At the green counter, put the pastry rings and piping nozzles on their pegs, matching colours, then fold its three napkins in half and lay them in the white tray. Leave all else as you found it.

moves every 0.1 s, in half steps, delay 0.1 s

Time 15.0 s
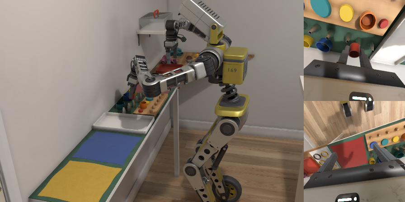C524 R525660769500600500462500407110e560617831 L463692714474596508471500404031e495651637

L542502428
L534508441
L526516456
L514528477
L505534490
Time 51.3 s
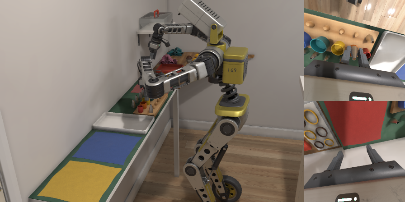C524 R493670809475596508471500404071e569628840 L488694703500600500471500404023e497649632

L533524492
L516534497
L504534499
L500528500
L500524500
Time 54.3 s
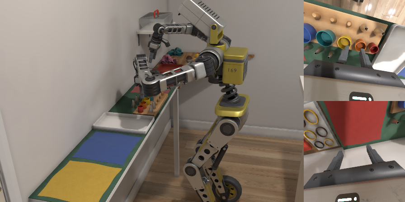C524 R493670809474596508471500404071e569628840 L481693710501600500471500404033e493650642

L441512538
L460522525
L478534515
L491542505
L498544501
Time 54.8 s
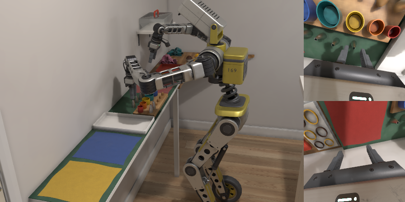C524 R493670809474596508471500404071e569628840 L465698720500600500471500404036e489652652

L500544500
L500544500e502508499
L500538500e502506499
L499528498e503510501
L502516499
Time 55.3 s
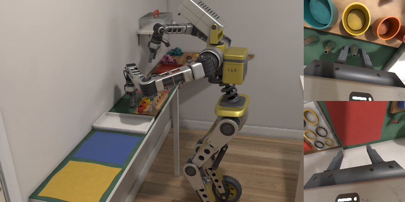C524 R493670809474596508471500404071e569628840 L465710720500600500471500404036e490656652

hold
L500500500
hold
L500500500500500500496
L500500500
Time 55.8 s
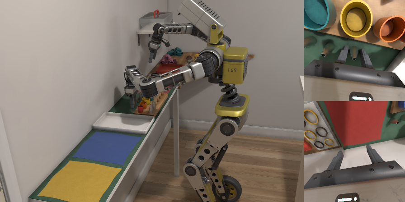C524 R493670809475596508471500404071e569628840 L465712720500600500471500404035e491657652

L500500500500500500496
hold
L500500500500500500496
hold
L500500500500500500496
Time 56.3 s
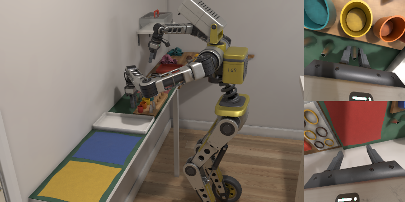C524 R493670809474596508471500404071e569628840 L465712720500600500471500404024e491657652

hold
L500500500500500500496
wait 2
L500486500
L500468500
L500452500
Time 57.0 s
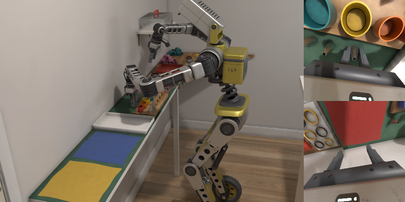C524 R493670809474596508471500404071e569628840 L465710720500600501471500404023e490656652

L500446500
L504442499
L512446498
L536462493
L561480487
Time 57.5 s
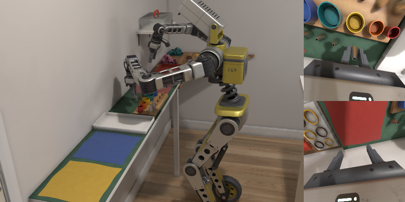C524 R493670809474596508471500404071e569628840 L467695720499600501471501404023e489651652

L578492482
L586498481499500498500e510500472
L588502480e509498476
L581502483
L567508487
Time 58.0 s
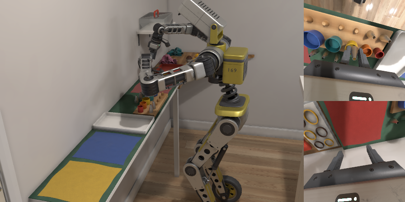C524 R493670809475596508471500404071e569628840 L486694715499600500471500404023e492651644

L549514491
L527524493
L511532496
L504532499
L500528500
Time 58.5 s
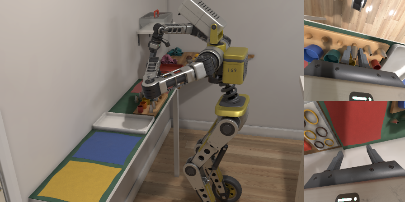C524 R493670809474596508471500404071e569628840 L498700713500600500471500404023e494653641

L498524501
L500520500
L500518500
L500516500
L500510500
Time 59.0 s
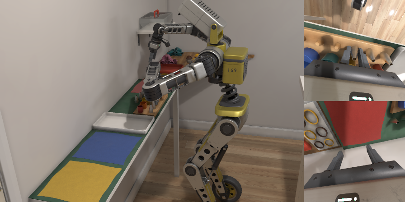C524 R493670809474596508471500404071e569628840 L498706713500600500471500404023e494656641

L500504500
hold
hold
L500500500500500500510
hold
hold
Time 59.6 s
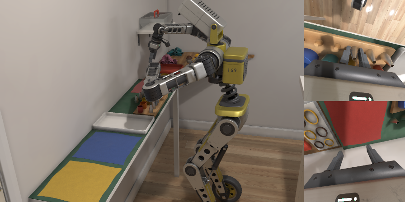C524 R493670809474596508471500404071e569628840 L498706713500600500471500404033e495657641

hold
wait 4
L500486500
L500468500
L501452502
L497444503
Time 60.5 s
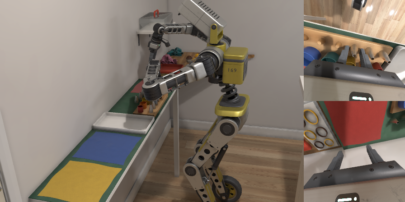C524 R493670809474596508471500404071e569628840 L498702713500600500471500404033e494656641

L480452517
L462468531
L445486545
L432498555
L425504562e482492562
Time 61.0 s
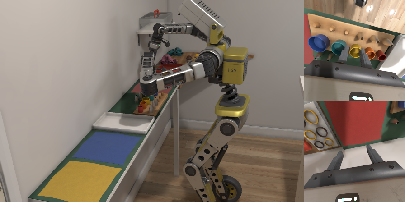C524 R493670809474596508471500404071e569628840 L489693721500600500471500404033e491652648

L425506562e485490564
L432508555
L442512548501500502503
L458522534
L475534521
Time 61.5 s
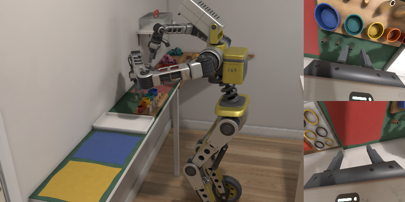C524 R493670809474596508471500404071e569628840 L471695735501600500471500404036e487650665

L488542508
L496544501
L500546500
L500544500
L500538500
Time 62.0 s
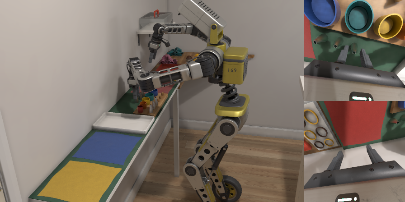C524 R493670809474596508471500404071e569628840 L469707737500600500471500404036e488655668

L500532500
L500518500
hold
hold
L500500500500500500496
hold
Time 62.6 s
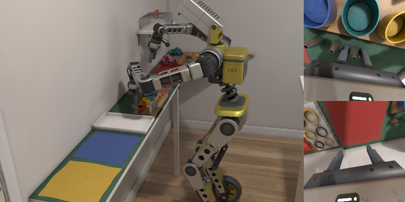C524 R493670809474596508471500404071e569628840 L469712737500600500471500404036e489658668

L500500500500500500496
hold
L500500500500500500496
hold
L500500500500500500496
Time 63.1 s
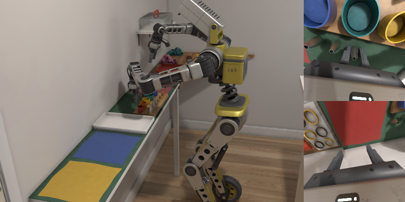C524 R493670809474596508471500404071e569628840 L469712737500600500471500404024e489658668

hold
hold
hold
L500484500500500500496
L500468500
L500454500
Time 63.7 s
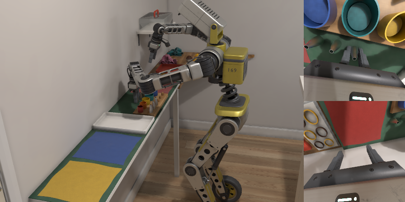C524 R493670809475596508471500404071e569628840 L469711737500600500471500404023e489658668

L502446499e493468498
L504440499
L511444494
L536462487
L560480477
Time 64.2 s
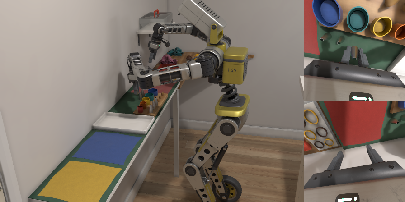C524 R493670809474596508471500404071e569628840 L470696737500600500471500404023e487651667

L577494471
L585500469
L586502468
L581502470
L566506477
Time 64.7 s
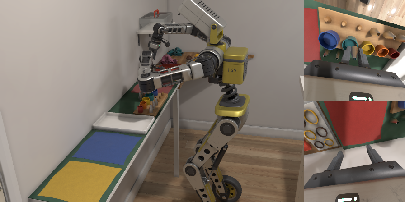C524 R493670809474596508471500404071e569628840 L488694730499600500471500404023e488652658

L549514482
L530524490e503508491
L513532496
L504532499
L500528500
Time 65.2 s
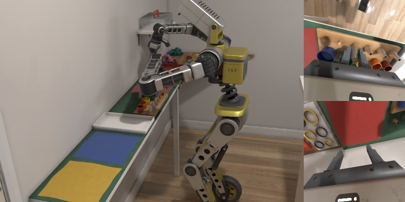C524 R493670809474596508471500404071e569628840 L501698725500600500471500404023e490655655

L500524500
L500520500
L500518500
L500518500
hold
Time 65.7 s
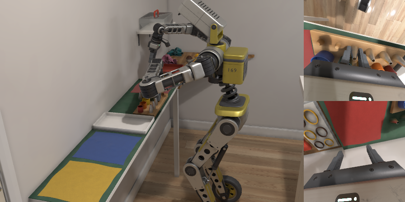C524 R493670809474596508471500404071e569628840 L502705725500600500471500404023e491658654

hold
hold
L500500500500500500511
hold
hold
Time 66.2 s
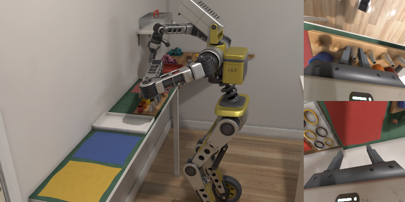C524 R493670809474596508471500404071e569628840 L502706725500600500471500404034e491659654

hold
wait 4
L500484500
L500468500
L499452503
L497446503
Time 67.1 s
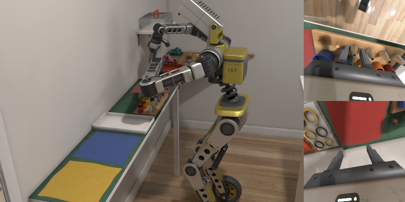C524 R493670809474596508471500404071e569628840 L502702725500600500471500404034e490657654

L484452516
L465468530
L447486546
L434498557
L429504560
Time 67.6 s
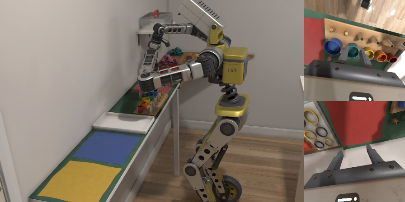C524 R493670809474596508471500404071e569628840 L493693733500600500471500404034e488652661

L427506561e495486556
L434508557
L446512547
L464524530
L478536517
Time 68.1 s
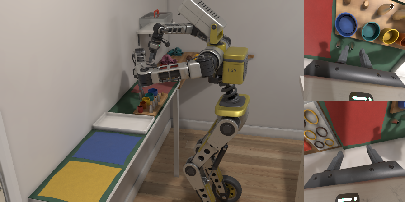C524 R493670809474596508471500404071e569628840 L476695747500600500471500404034e487650676

L490542509
L497544503
L500544500
L499542498
L500538500
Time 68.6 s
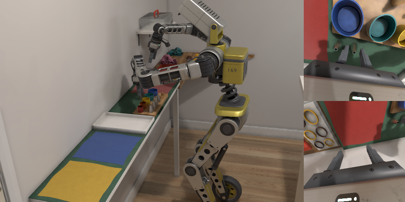C524 R493670809474596508471500404071e569628840 L474706749500600500471500404034e488655678

L500530500
L500518500
hold
hold
hold
L500500500500500500496
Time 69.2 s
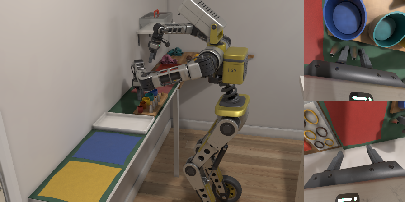C524 R493670809474596508471500404071e569628840 L474712749500600500471500404034e489658678

hold
L500500500500500500496
hold
L500500500500500500496
hold
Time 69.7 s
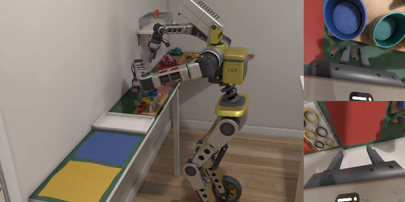C524 R493670809474596508471500404071e569628840 L474712749500600500471500404023e489658678

L500500500500500500496
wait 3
L500484500
L500468500
L500454500
L502448499
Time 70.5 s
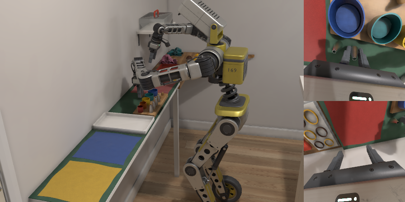C524 R493670809474596508471500404071e569628840 L474707749500600500471500404023e489657678

L504442499e494470500
L511446496e494468494
L532460488
L556480478
L574492470
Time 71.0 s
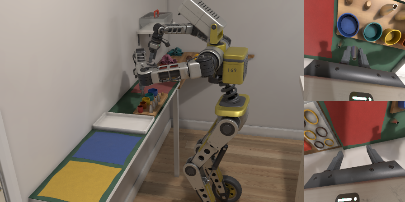C524 R493670809475596508471500404071e569628840 L479694747499600500471500404023e487650677

L583498470
L581500470
L575502472e500496479
L562508476e498482486
L546514481e499490490
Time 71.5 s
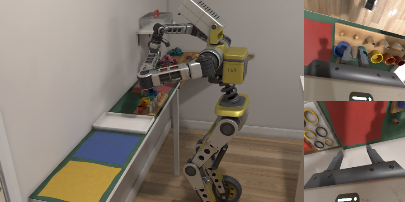C524 R493670809474596508471500404071e569628840 L498694740499600500471500404023e487652669

L526526490
L511534496
L502532499
L500526500
L500522500
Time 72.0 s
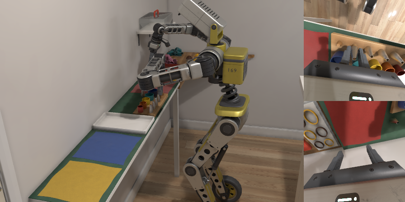C524 R493670809474596508471500404071e569628840 L505701737500600500471500404023e487653667

L500520500
L500520500
L500516500
L500510500
hold
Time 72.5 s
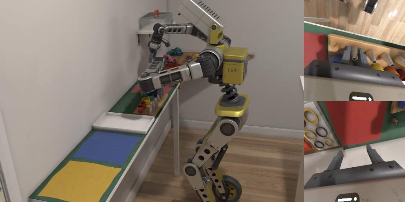C524 R493670809474596508471500404071e569628840 L505706737500600500471500404023e488656667

hold
L500500500500500500510
hold
hold
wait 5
L500484500
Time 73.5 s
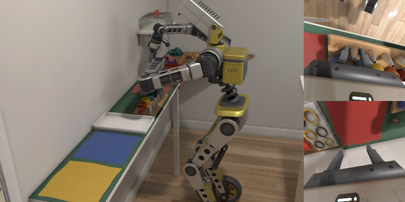C524 R493670809474596508471500404071e569628840 L505707737500600500471500404033e488656667

L500468500
L498452501
L497446503
L484452516
L465466530
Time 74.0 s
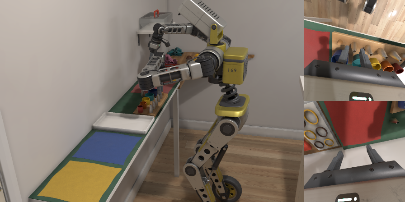C524 R493670809474596508471500404071e569628840 L505697737500600500471500404033e487652668

L447484546
L434500557500500500503
L428506563
L428506563
L436508556e506486553
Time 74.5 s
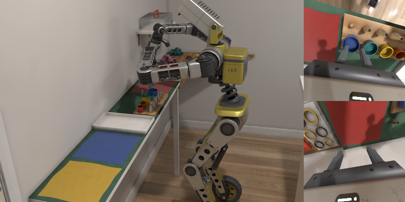C524 R493670809474596508471500404071e569628840 L490693750500600500471500404036e487649679

L446512547
L462522531
L478534517
L490542507
L497544503
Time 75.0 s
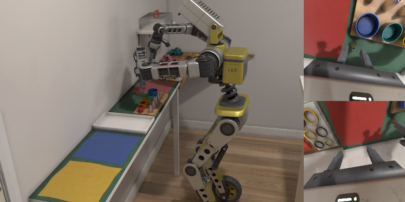C524 R493670809474596508471500404071e569628840 L478698760500600500471500404036e489648689

L500546500
L500544500
L500538500
L500530500
L500516500
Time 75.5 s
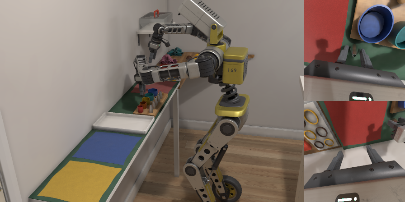C524 R493670809474596508471500404071e569628840 L478710761500600500471500404036e490654690

L500504500
L500500500
hold
L500500500500500500496
hold
L500500500500500500496
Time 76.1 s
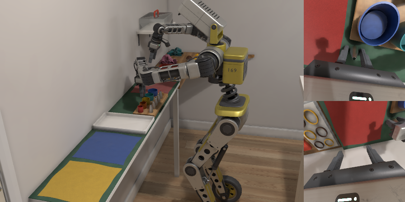C524 R493670809474596508471500404071e569628840 L478712761500600500471500404034e490655690

L500500500500500500496
L500500500500500500496
L500500500500500500496
L500500500500500500496
L500500500500500500496
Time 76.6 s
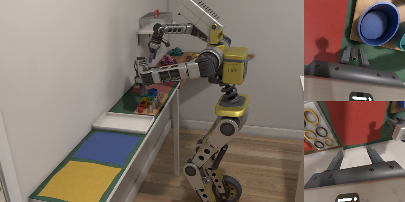C524 R493670809474596508471500404071e569628840 L478712761500600500471500404024e490655690

hold
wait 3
L500486500
L500468500
L500454500
L500446500
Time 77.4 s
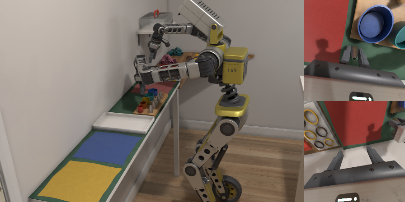C524 R493670809474596508471500404071e569628840 L478707761500600500471500404023e490654690

L504442499e494466500
L511446496
L534462487
L556478478
L574492470
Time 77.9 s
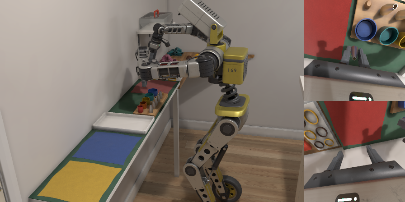C524 R493670809475596508471500404071e569628840 L481695760500600500471500404023e489647688

L583498470
L583500470
L576502469
L562508476e499504492
L545516484
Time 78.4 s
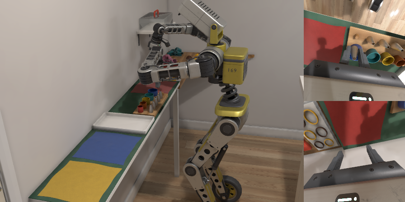C524 R493670809474596508471500404071e569628840 L502694751499600500471500404023e488650681

L527526492
L511532496
L504532499
L500528500
L500524500
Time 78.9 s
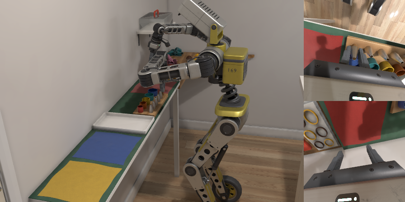C524 R493670809474596508471500404071e569628840 L509701749500600500471500404023e488653680

L500520500
L498518501
L500516500
L500510500
hold
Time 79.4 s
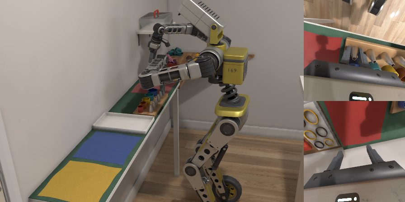C524 R493670809474596508471500404071e569628840 L509706749500600500471500404023e489656680

hold
L500502500500500500510
hold
hold
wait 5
R496504499 L500484500
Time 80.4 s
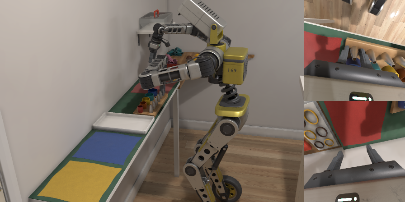C524 R493670809474596508471500404071e569628840 L509707749500600500471500404033e489656680

R493508498 L500466500
R489512499 L500452500
R487516498500500500496 L501446504
R482524497499500498500 L504450520
R478530497498500494495 L506464540500500500505
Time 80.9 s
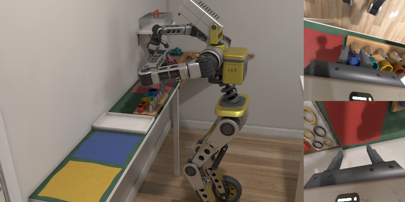C524 R491673809475596508471500404068e568629839 L509697749500600500471500404033e488652681

R473536496497500490500 L509484562
R470540493496500489496 L512498578500500500509
R468544493496500487500 L514506584
R468542493496500489495 L515508586500500500513e529486579
R470542493496500489500 L513508586e536488579
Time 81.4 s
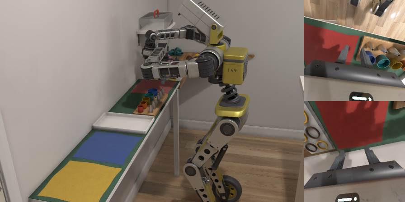C524 R484683807484599505471500404059e558633834 L512693766500600500471500404042e492649698

R471542495496500489496 L513508586500500500504e543496575
R473544496496500489500 L513514580e545500568
R477544495496500489500 L512520570503500501500e542500558
R484548497 L507528548e531508538
R487548498 L502536527e519514519
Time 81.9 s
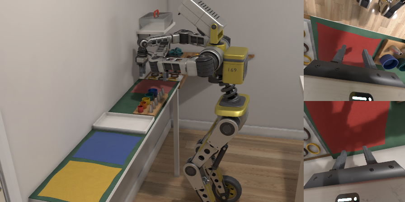C524 R476695806495600501471500404050e548638825 L515696788500600499471499404050e503647717

R494550500500500500500 L501546510e509520508
R497550499 L501548504
R497542499 L500542500
R500532500 L500532500
R500522500 L500522500
